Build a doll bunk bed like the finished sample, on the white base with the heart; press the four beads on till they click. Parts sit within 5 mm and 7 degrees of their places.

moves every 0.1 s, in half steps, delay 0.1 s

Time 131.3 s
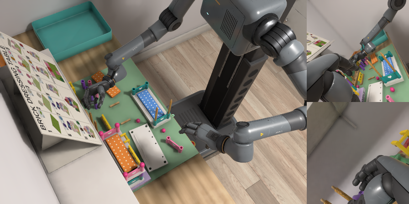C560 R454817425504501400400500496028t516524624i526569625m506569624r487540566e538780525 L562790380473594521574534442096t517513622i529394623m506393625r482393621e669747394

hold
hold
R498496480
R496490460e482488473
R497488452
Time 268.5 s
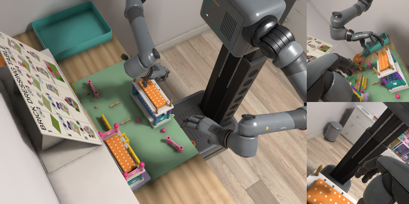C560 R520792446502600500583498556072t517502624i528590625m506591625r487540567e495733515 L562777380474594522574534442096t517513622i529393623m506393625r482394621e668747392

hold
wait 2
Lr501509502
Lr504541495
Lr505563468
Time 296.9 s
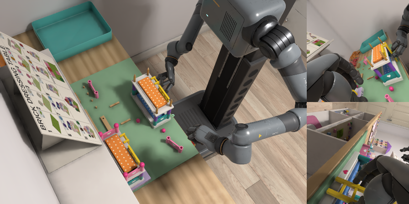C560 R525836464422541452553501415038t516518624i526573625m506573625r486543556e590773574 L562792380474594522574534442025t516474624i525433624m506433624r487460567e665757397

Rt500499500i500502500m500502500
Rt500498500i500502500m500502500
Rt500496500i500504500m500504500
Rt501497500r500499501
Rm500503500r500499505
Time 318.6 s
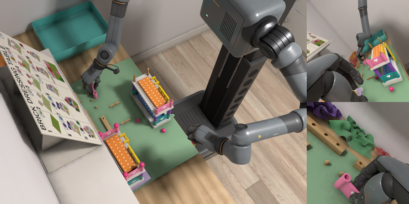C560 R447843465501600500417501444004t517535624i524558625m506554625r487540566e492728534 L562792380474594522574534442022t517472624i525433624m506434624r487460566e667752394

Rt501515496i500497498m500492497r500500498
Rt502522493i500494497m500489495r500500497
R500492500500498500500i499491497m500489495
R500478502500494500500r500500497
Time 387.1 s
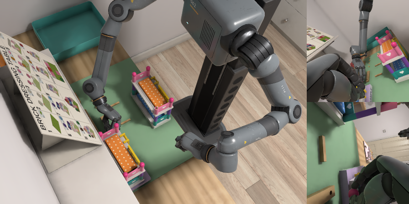C560 R476834405492577437593482467009t517533623i525560625m506556624r487540559e479748508 L548791372474594522574534442000t517458624i524446624m506450624r487459561e645766398

R564422522500480498500e464436534
R568424523500480498500
R572428524500478500500r500501499
R574432526500478498500
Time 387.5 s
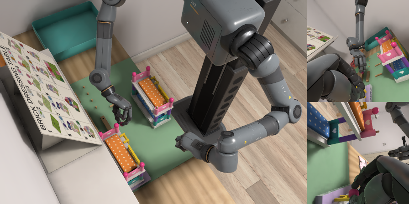C560 R489819409500577436596482479009t517533623i525560625m506556624r487541558e474738514 L548791372474594522574534442000t517458624i524446624m506450624r487459561e645766398

R577434528500478498500
R579434527500478500500
R578436525502478500500
R576442526502478498500
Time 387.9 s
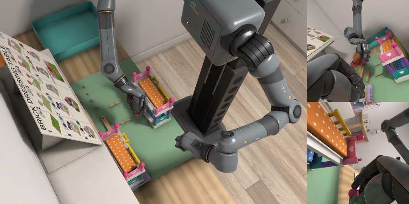C560 R508803416511577437598483496009t517533623i525560625m506556624r487542557e470724519 L548791372474594522574534442000t517458624i524446624m506450624r487459561e645766398

R570452523500482498500
R559462521500484498500
R546478517500488500500
R533492512500492500500
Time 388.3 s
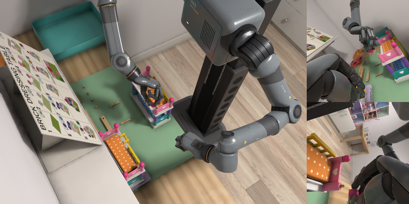C560 R521794420518577439598482508009t517533623i525560625m506556624r487542557e469718519 L548791372474594522574534442000t517458624i524446624m506450624r487459561e645766398

R517500505
hold
hold
R500500500500498500500
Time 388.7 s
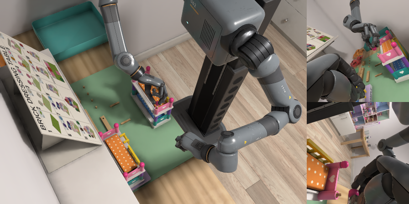C560 R523794421520577439598482509009t517533623i525560625m506556624r487542557e469718519 L548791372474594522574534442000t517458624i524446624m506450624r487459561e645766398

hold
hold
hold
R500504500
R500508500
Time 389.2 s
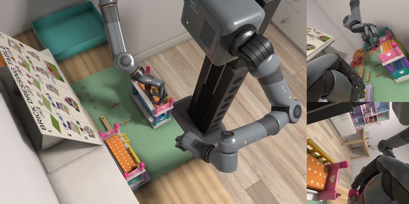C560 R523794421520577439598482510009t517533623i525560625m506556624r487542557e469718519 L548791372474594522574534442000t517458624i524446624m506450624r487459561e645766398

R500512500
R500512500
R500512500e500502492
R500512500
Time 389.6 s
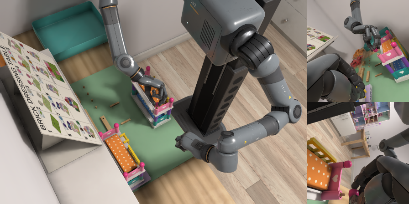C560 R523797421520577439598482510009t517533623i525560625m506556624r487542557e469720518 L548791372474594522574534442000t517458624i524446624m506450624r487459561e645766398

R500510500
R500510500m500495499r500501499
R500510500
R500512500
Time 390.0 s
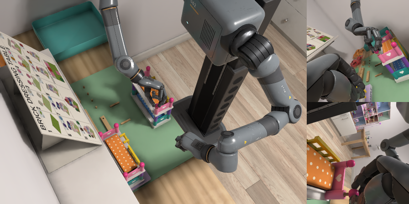C560 R523800421520577439598482510009t517533623i525560625m506556625r486543556e469721517 L548791372474594522574534442000t517458624i524446624m506450624r487459561e645766398

R500512502
R500512502
R500510500
R500500500
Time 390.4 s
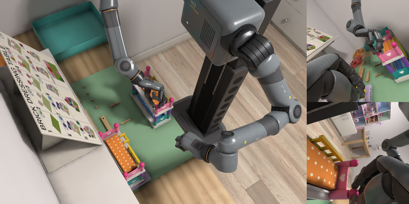C560 R524802421520577439598482510009t516533623i525560625m506556625r486543556e470722517 L548791372474594522574534442000t517458624i524446624m506450624r487459561e645766398

hold
hold
hold
hold
hold
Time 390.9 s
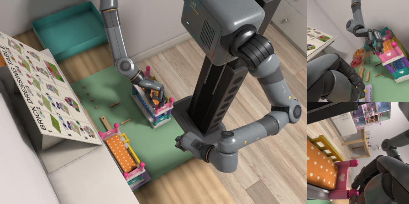C560 R524801421520577439598482510009t516533623i525560625m506556625r486543556e470722517 L548791372474594522574534442000t517458624i524446624m506450624r487459561e645766398

hold
Rt501506498i500496499m500498499
Rt500499500i500501500m500501500
hold
Rt500499500i500502500m500502500
Rt500498500i500502500m500502500
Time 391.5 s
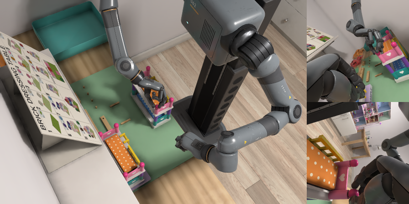C560 R524801421520577439598482510012t516531623i525562625m506557625r486543556e470722517 L548791372474594522574534442000t517458624i524446624m506450624r487459561e645766398

Rt500497500i500503500m500504500
Rt500493500i501507500m500513500r500498504
Rt500495500m500514500r500499505
Rt500497500i500503500m500508500r500499505
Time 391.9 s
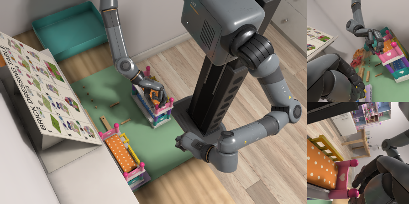C560 R523802421520577439598482510024t516526623i525567625m506566625r487542558e470722517 L548791372474594522574534442000t517458624i524446624m506450624r487459561e645766398

Rm500501500r500499506
Rm500498500r500499505
Rm500498500r500499504
R500492500r500500502
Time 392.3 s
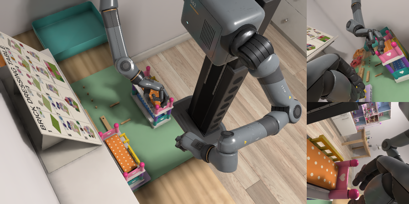C560 R523802421520577439598482510028t516525623i525569625m506570624r487540565e470722517 L548791372474594522574534442000t517458624i524446624m506450624r487459561e645766398

R500482500
R500476500
R500474500
R500480498509500502500
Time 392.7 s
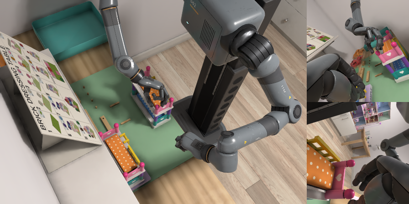C560 R523798421520577439598482510027t516525623i525569625m506569624r487540566e469719518 L548791372474594522574534442000t517458624i524446624m506450624r487459561e645766398

R501490496524500507500
R503498493533500510500
R502500491535500511500
R501500494537500511500
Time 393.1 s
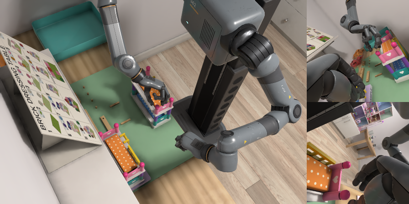C560 R523796421516585451599485508027t516525623i525569625m506569624r487540566e469711510 L548791372474594522574534442000t517458624i524446624m506450624r487459561e645766398

R501500494537500511500
R501500494535500511500
R501500494535500513500
R503500493535500513500
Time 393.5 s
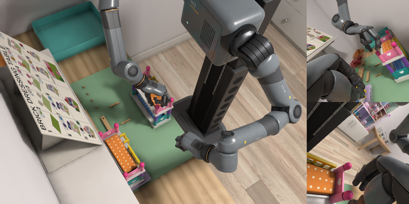C560 R523797420508597479600493505027t516525623i525569625m506569624r487540566e476697490 L548791372474594522574534442000t517458624i524446624m506450624r487459561e645766398

R502500491535500511500
R501502494526500509500
hold
hold
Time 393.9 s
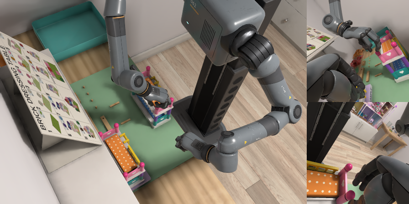C560 R523797419500600499600500504027t516525623i525569625m506569624r487540566e482694480 L549791372474594522574534442000t517458624i524446624m506450624r487459561e645766398

hold
R500498502
hold
R502500500
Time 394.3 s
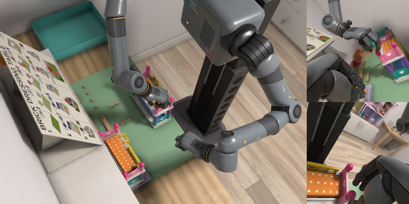C560 R523797420500600500600500504027t516525623i525569625m506569624r487540566e482694480 L548791372474594522574534442000t517458624i524446624m506450624r487459561e645766398

R502500500
R502500500
hold
hold
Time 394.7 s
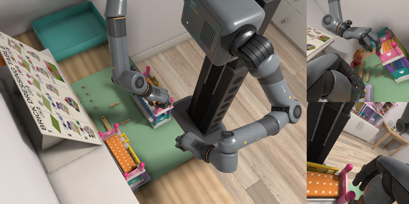C560 R524797419500600500600500504027t516525623i525569625m506569624r487540566e483694480 L548791372474594522574534442000t517458624i524446624m506450624r487459561e645766398

Ri500498500
Rt501504500i499494500m500495500
hold
Rt500504500i499494500m500495500
Rt500503500i499494499m500495500
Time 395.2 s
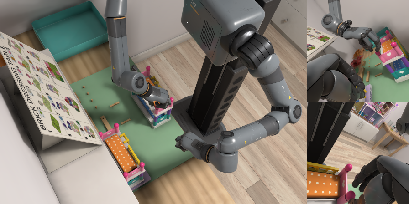C560 R524797419500600500600500504021t517527623i525564625m506565625r487540566e483694480 L548791372474594522574534442000t517458624i524446624m506450624r487459561e645766398

Rt500503500i499494499m500495500
Rt500503500i499494500m500495500
Rt500504500m500495500
Rt500504500i500495500m500495500
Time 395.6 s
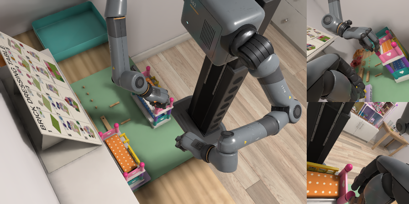C560 R524797419500600500600500504010t517531623i524556625m506559625r487540566e483694480 L548791372474594522574534442000t517458624i524446624m506450624r487459561e645766398

Rt500504500i500496500m500495500
Rt500504500i500497500m500495500
Rt500504500
Rt500504501
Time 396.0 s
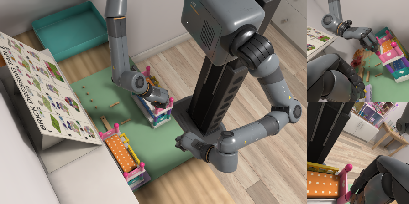C560 R524797419500600500600500504001t517535623i524552625m506553625r487540566e483694480 L548791372474594522574534442000t517458624i524446624m506450624r487459561e645766398

R500502500t500504500
R500504502t500504500
R500504502t501507497i500496498m500496498
R500504500t502516494i499491496m500492496r500500497
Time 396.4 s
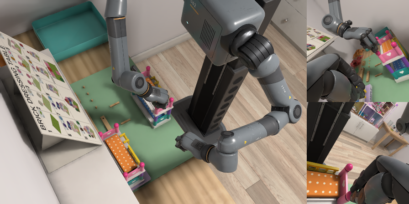C560 R524798420500600500600500504000t517540624i524552625m506551625r487540566e482694480 L548791372474594522574534442000t517458624i524446624m506450624r487459561e645766398

R500506500
R500510500t501506498i500496499m500498499r500500497
R500512500t500501499m500499500r500500497
R500514502t501504498i499494498m500499500r500500497
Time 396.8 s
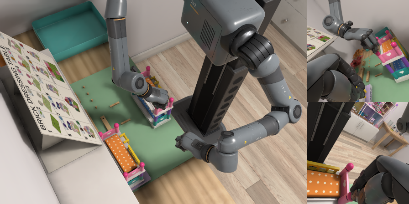C560 R524799419500600500600500504000t517542623i524552625m506548623r487540563e482695479 L548791372474594522574534442000t517458624i524446624m506450624r487459561e645766398

R498518502r500501498
R498520500r500501500
R498524500r500500501
R496528503r500500502
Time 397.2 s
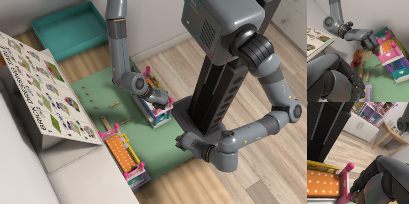C560 R524799419500600499600500504000t517540623i524551625m506546622r487541561e482696479 L549791372474594522574534442000t517458624i524446624m506450624r487459561e645766398

R498502498500500500500
hold
hold
hold
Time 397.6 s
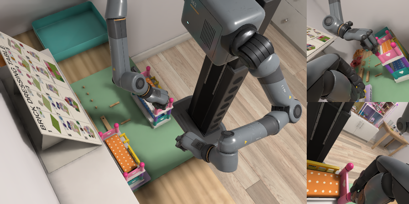C560 R524799419500600499600500504000t517540623i524550625m506547623r487541563e482695479 L549791372474594522574534442000t517458624i524446624m506450624r487459561e645766398

R500504502
hold
hold
R498494500
